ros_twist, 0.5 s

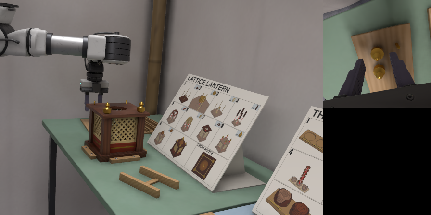R 629 225 64, -1 0 -100, 100 -8 -1, 42. Base. Camera 160 -1197 420, 48 85 -22, 88 -47 9

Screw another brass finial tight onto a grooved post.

twist: {linear: {x: -0.002, y: -0.005, z: -0.078}, angular: {x: 0.00, y: 0.00, z: -0.02}}
gripper: {position: 0.042}
cmd_vel: {linear: {x: 0.000, y: 0.000}, angular: {z: 0.000}}
